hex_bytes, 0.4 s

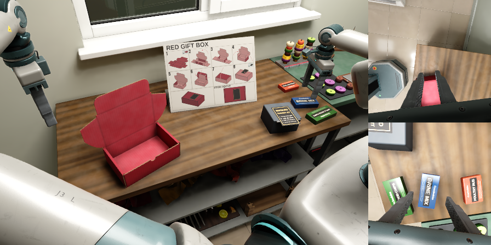R 568 669 967, 0 100 0, -7 0 100, 83. L -359 438 511, 0 100 0, -62 0 79, 30. Base. Camera 751, 0 67 74, 100 0 0

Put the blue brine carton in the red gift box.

8187E79248008008005908027FA807800800800C45800800800
